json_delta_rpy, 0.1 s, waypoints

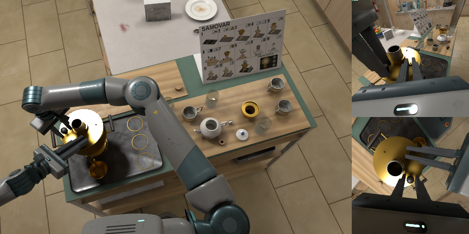R 585 198 233, 0 0 -100, -61 79 0, 32. L 527 139 228, 52 -74 -43, -82 -57 0, 11. Base. Camera 52 -95 1294, 40 -12 -91, -29 -96 0

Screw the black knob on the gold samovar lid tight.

{"right": {"position": {"x": -0.1, "y": 0.5, "z": -0.7}, "rotation": {"roll": -0.1, "pitch": 0.0, "yaw": -0.7}, "grip": 0.14}, "left": {"position": {"x": -0.2, "y": -0.3, "z": -1.9}, "rotation": {"roll": 0.4, "pitch": 0.3, "yaw": 0.5}, "grip": 0.00}, "base": {"forward": 0.0, "left": -0.4, "turn_left": 0.0}}
